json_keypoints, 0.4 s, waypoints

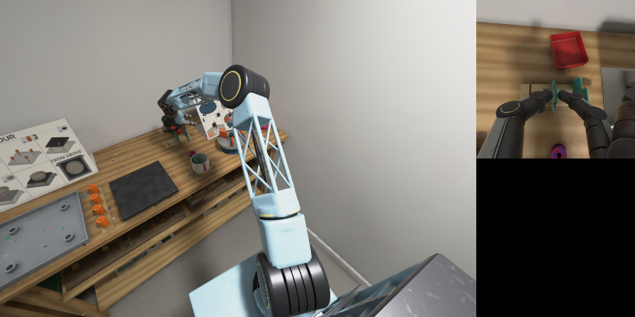R 1002 61 110, 51 0 -86, 13 -99 8, 7, tips 0 -17 176, 30 123 159, 0 14 179, -30 125 157. Base. Camera 13 164 757, 63 -34 -70, -48 -88 0
{"arm": {"points": [941.1, 60.9, 213.5, 1000.3, 74.6, 109.1, 1004.0, 47.5, 111.2], "thumb": [0.0, -17.1, 175.9], "index": [30.3, 122.7, 158.9], "middle": [0.0, 13.6, 178.6], "ring": [-30.3, 124.7, 156.8]}, "base": [0.0, 0.0, 0.000]}

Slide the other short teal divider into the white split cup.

{"arm": {"points": [941.5, 61.2, 211.0, 1001.5, 71.2, 107.0, 1004.1, 51.4, 108.5], "thumb": [0.0, -9.5, 175.9], "index": [30.3, 124.6, 157.1], "middle": [0.0, 6.1, 178.6], "ring": [-30.3, 124.8, 156.7]}, "base": [-0.1, 0.0, 0.000]}
